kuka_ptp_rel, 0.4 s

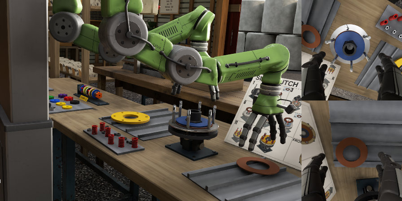R joints 10 2 51 46 136 125 -56, 543 -277 921, -1 0 -100, -100 -5 1, 126, tips 18 -74 146, 18 74 147, -18 74 147, -18 -74 146. L joints -31 -4 61 60 110 160 81, 456 -33 1025, 0 -1 -100, -51 86 -1, 126, tips 18 74 146, 18 -73 147, -18 -74 147, -18 73 147. Torso joints 810. Base. Camera -261 -940 1250, 50 84 -22, 87 -50 6

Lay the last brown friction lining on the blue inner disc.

R: PTP_REL {A1 -0.69, A2 0.08, A3 -3.10, A4 0.54, A5 2.38, A6 -4.02, A7 2.84}
L: PTP_REL {A1 4.35, A2 -2.28, A3 5.20, A4 -4.24, A5 2.74, A6 -3.17, A7 -17.38}
L: GRIP(125.8)
